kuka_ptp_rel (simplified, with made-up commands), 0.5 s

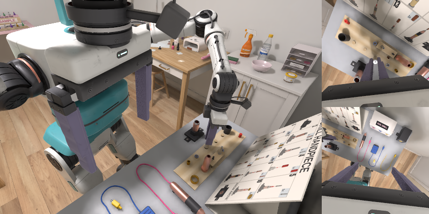R joints 148 40 -117 98 -47 98 -129, 388 -208 356, 0 0 -100, 0 -100 0, 128. L joints 107 32 -121 96 103 -68 83, 482 166 55, 1 0 -100, 43 -90 0, 16. Torso joints 327. Base. Camera 556 -362 588, -39 69 -61, 85 52 4

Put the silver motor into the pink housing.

R: PTP_REL {A1 -0.03, A2 0.10, A3 -0.04, A4 0.24, A5 -0.07, A6 -0.16, A7 0.08}
L: PTP_REL {A1 3.15, A2 1.64, A3 1.02, A4 1.82, A5 1.87, A6 -2.68, A7 -0.30}
L: GRIP(0.4)
SET_torso({t1 1.2})
